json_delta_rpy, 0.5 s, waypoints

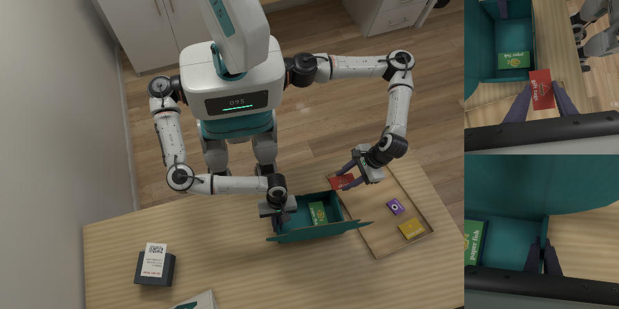R 496 83 36, 33 0 -94, 0 -100 0, 9. L 379 349 118, 2 -34 -94, -100 -8 0, 48. Base. Camera 709 -34 1174, -43 -1 -90, 14 99 -7

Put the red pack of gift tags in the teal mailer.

{"right": {"position": {"x": 0.1, "y": -0.7, "z": -2.5}, "rotation": {"roll": 0.0, "pitch": -0.7, "yaw": -0.1}, "grip": 0.00}, "left": {"position": {"x": 64.5, "y": -94.9, "z": -4.1}, "rotation": {"roll": -0.2, "pitch": -0.4, "yaw": -3.8}, "grip": 0.30}, "base": {"forward": -0.1, "left": -0.1, "turn_left": 0.0}}
